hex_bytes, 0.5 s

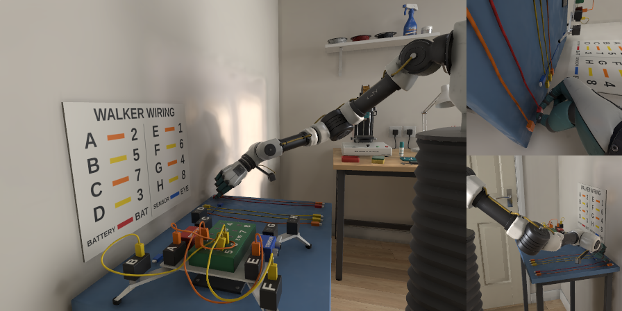R -66 304 972, -69 69 23, -32 0 -95, 0, tips 15 36 124, 16 59 125, 6 44 65, -9 41 58, -21 40 53. Base. Camera 324, -1 16 99, 100 4 0

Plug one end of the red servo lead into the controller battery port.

5C69CE5DA82F92A9FBFFF7F779C8287F386683780180E7F57FA8187FC7FB80D7FB800800800
